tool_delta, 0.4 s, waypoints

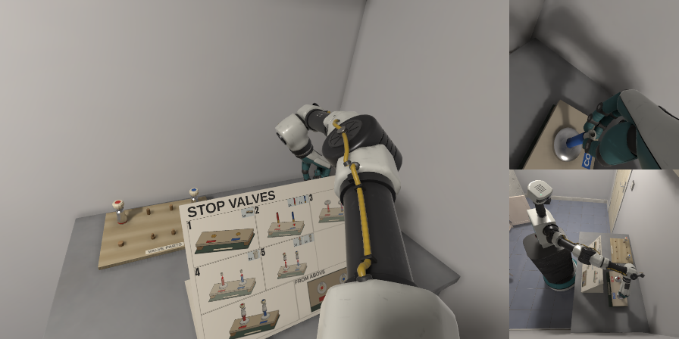R 223 423 697, 6 100 -3, 94 -4 33, 5, tips 15 36 124, 24 57 125, 7 55 125, -10 41 64, -21 39 58. Base. Head -55 26. Camera 1405, 3 48 87, 100 -7 0

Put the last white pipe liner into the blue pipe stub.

R500500504500500500497t500501500i500500501m499499500r500500500l501500500 B500500500
